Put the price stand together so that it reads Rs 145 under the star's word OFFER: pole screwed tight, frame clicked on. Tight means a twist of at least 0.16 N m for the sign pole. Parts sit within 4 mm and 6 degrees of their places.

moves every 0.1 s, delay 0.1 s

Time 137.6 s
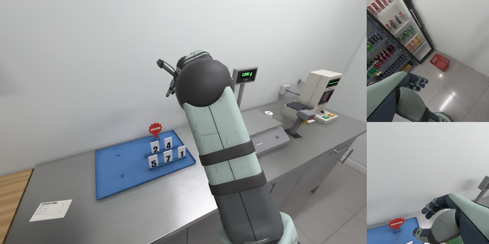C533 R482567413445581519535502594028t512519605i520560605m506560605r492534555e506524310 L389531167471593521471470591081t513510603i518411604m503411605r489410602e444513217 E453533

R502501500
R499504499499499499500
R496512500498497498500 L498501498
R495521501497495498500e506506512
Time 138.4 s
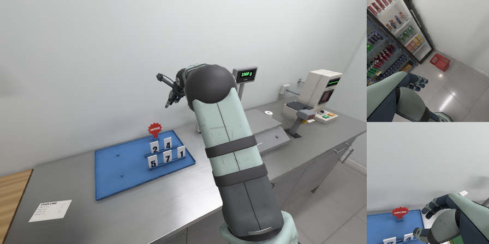C533 R478586415449586504521508597028t512519605i520560605m506560605r492534555e511529319 L389531167470593521471470591081t513510603i518411604m503411605r489410602e444513217 E453533

R491548497494486497500e518520526
R491547495494485498500e520523526
R492544494495485500500e522525525
R494540492496485501500e525528524
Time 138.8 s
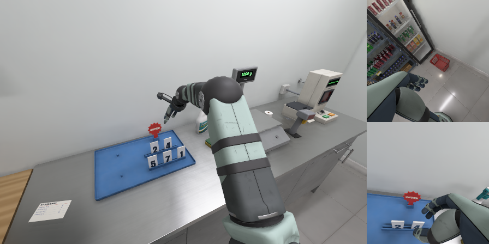C533 R474607413453587485500517599028t512519605i520560605m506560605r492534555e520539330 L389531167470593521471470591081t513510603i518411604m503411605r489410602e444513217 E453533

R496535492496485502500e527530522
R500530493497486504500e528531520
R504523495499487505500e529530516
R508517496500488506500e530530512
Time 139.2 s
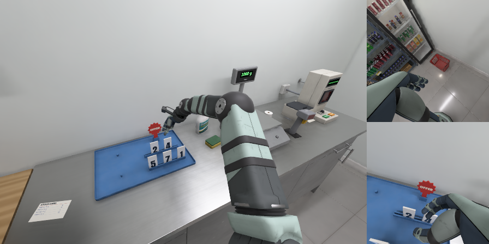C533 R474620410453584472479520596028t512519605i520560605m506560605r492534555e532551338 L389531167470593521471470591081t513510603i518411604m503411605r489410602e444513216 E453533

R513511497502489507500e530529509
R517507499503490507500e529528506
R520503500503492507500e526526504
R523500501504494507500e526524501
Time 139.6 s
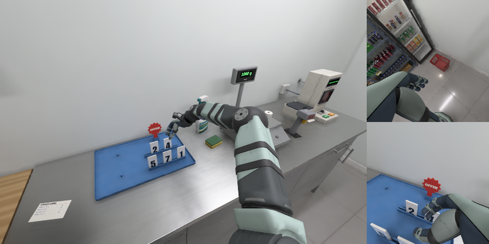C533 R480624411450580468465515592028t512519605i520560605m506560605r492534555e542560340 L389531167470593521471470591081t513510603i518411604m503411605r489410602e443513217 E453533

R525498502505495506500e524522499
R526496502505496505500e521516497
R524496501504497505500e517514497
R521496500504498504500e513513497
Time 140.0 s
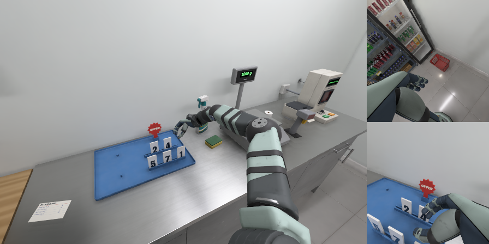C533 R491623412444577470457505590028t512519605i520560605m506560605r492534555e555570339 L388531167470593521471470591081t513510603i518411604m503411605r489410602e443513217 E453533

R517497500503499503500
R511498500503499502500
R506498499
R502498498
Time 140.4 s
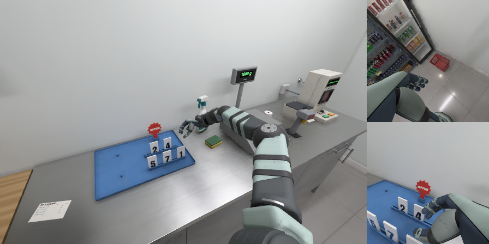C533 R497623413442577472456500590028t512519605i520560605m506560605r492534555e559573338 L388531167470593521471470591081t513510603i518411604m503411605r489410602e443513216 E453533

hold
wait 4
R499498498
hold
hold
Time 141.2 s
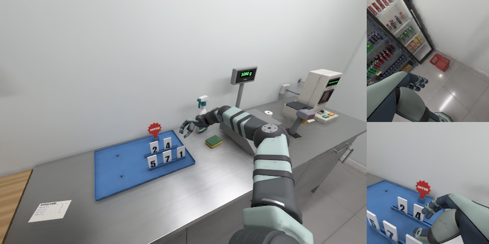C533 R497623413442577472456500590028t512519605i520560605m506560605r492534555e559573338 L388531167470593521471470591081t513510603i518411604m503411605r489410602e443513217 E453533

hold
R499507497
R498517496
R497524496
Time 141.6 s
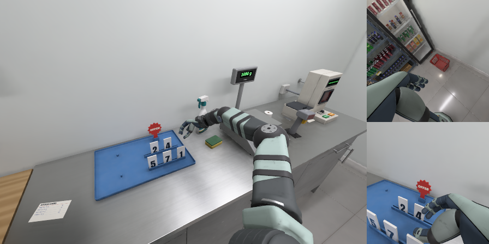C533 R496627413443577472456500590028t512519605i520560605m506560605r492534555e559574338 L388531167470593521471470591081t513510603i518411604m503411605r489410602e443513217 E453533

R496526497
R497522497
R498515496
R499507497
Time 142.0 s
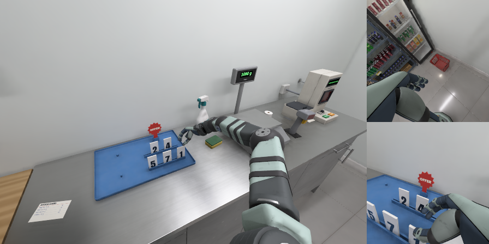C533 R495636412443577472456500590028t512519605i520560605m506560605r492534555e558578339 L388531167470593521471470591081t513510603i518411604m503411605r489410602e443513216 E453533

hold
R500499498
hold
R500500498t500502500i500499500m500499500
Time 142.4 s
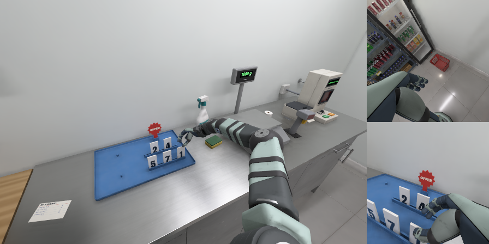C533 R494637412442577472456500590028t512519605i520560605m506560605r492534555e558578339 L388531167470593521471470591081t513510603i518411604m503411605r489410602e443513217 E453533

R501504498500500501500t500506500i500496500m500496500
R502509497
R501511497500501500500t500505500i500495500m500496500
R499511496t500505500i500495500m500496500
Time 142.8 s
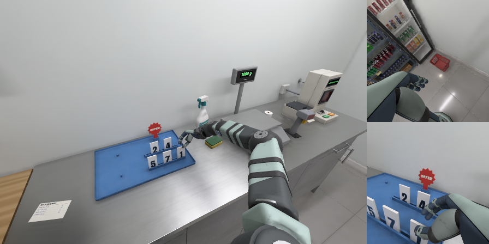C533 R495641411442576472457500590018t512525605i520555605m505556605r492534555e558580339 L388531167470593521471470591081t513510603i518411604m503411605r489410602e443513217 E453533

R498510496500501501500t500504500i500495500m500496500
R497508497t500505500i500495500m500496500
R498504498t500505500i500495500m500496500
Rt500505500i500495500m500496500
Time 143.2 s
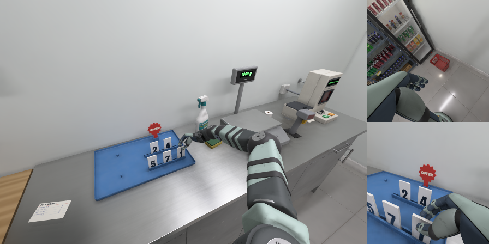C533 R494645411441576472457500590007t513530605i520549605m505551605r492534555e557582339 L388531167470593521471470591081t513510603i518411604m503411605r489410602e443513217 E453533

Rt500505500i500495500m500495500
Ri500496500m500495500
Rt500500499i500500499m500495500
Rt500506498i499497499m500499499
